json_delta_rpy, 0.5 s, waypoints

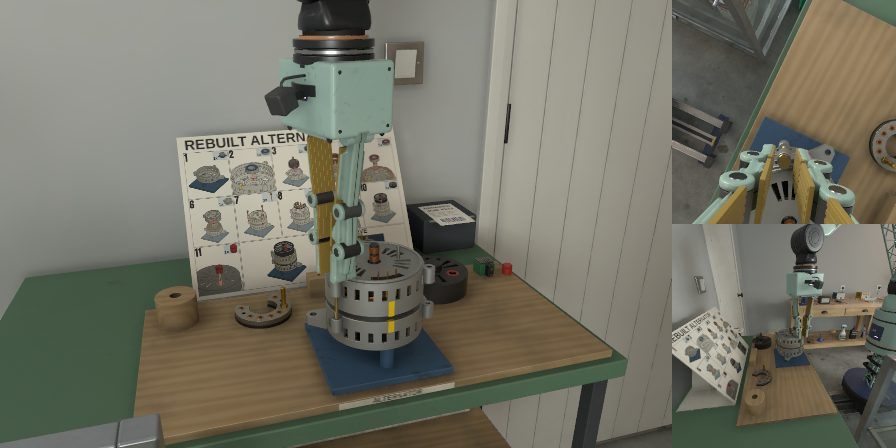R 847 337 185, 0 1 -100, 95 31 0, 22. Camera 245 492 470, 90 -23 -36, -26 -97 -2

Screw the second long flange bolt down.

{"arm": {"position": {"x": 0.1, "y": 0.1, "z": 0.3}, "rotation": {"roll": -0.1, "pitch": -0.6, "yaw": 43.2}}}
